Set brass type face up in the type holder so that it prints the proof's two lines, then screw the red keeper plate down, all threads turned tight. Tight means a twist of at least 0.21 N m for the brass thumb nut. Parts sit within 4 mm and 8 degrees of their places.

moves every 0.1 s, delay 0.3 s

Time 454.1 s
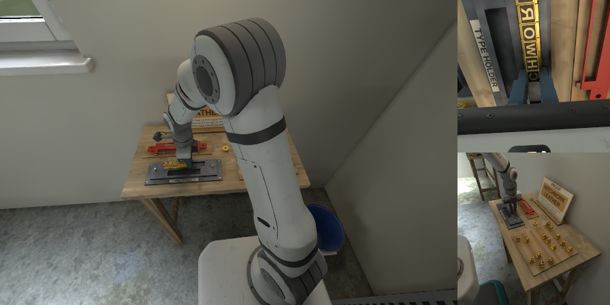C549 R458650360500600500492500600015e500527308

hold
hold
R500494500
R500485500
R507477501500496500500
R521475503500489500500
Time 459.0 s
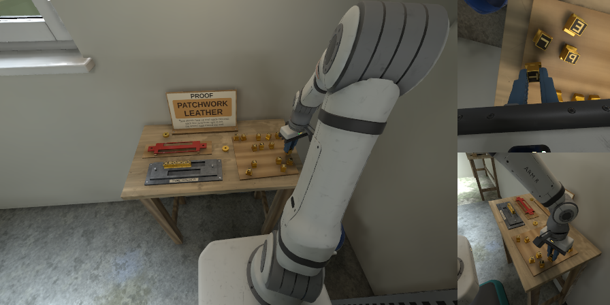C549 R559642375500600500409500458015e541522306

R436499490500537501500
R433501490500539501500
R433500490500539501500
R432500490500539501500
R432500490500540501500
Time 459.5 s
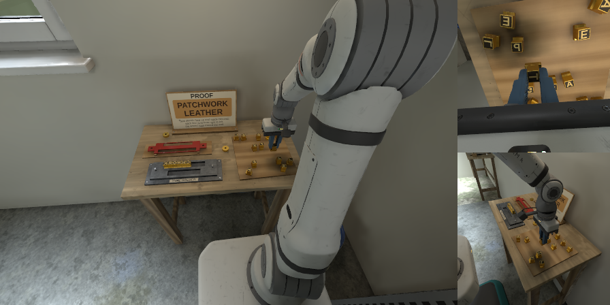C549 R535637372501600500400501506015e531519300

R432501490500540501500
R433501490500540501500
R433501490500539501500
R433500490501539501500
R433500490500539501500
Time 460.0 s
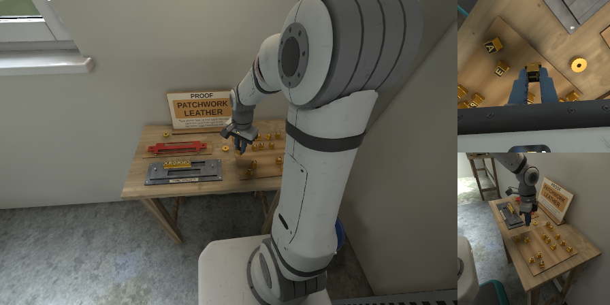C549 R502637367501600500426501567015e521519299

R439504491500535502500
R451511493500528502500
R467518496500518501500
R482523498
R492520500500503500500
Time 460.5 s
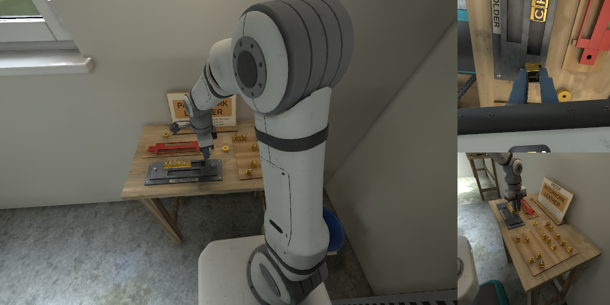C549 R471638362500600500480500598015e509522301

hold
R500502500
hold
hold
R498500500
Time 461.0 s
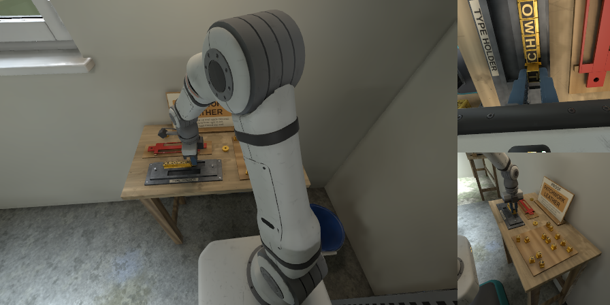C549 R464646361500600500493500600015e504525305

R497501500
R498503500
R499506500
R499508500
R498509499
